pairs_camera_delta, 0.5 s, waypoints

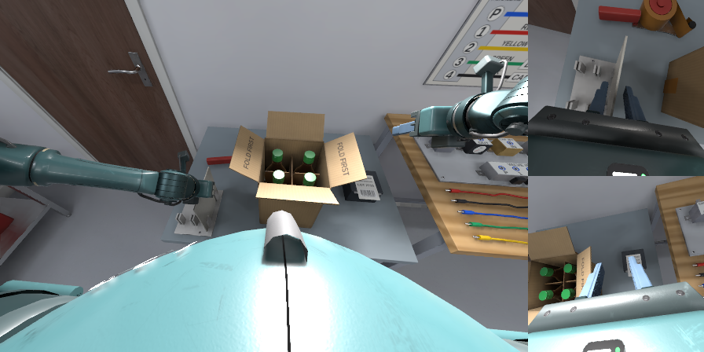R 339 -105 442, 0 -8 100, 100 1 0, 44. L -198 44 630, 4 11 99, 100 8 -5, 28. Base. Head 5 52. Camera 683, 0 -61 -79

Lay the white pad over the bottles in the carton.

R: position x=+0 y=+1 z=+0 | L: position x=-1 y=+0 z=-1 rotation rx=+0.0 ry=-0.5 rz=-0.6 grip=-28 | base forward=+0 left=+0 turn_left=+0.0 | head pan=+0.1 tilt=+0.0
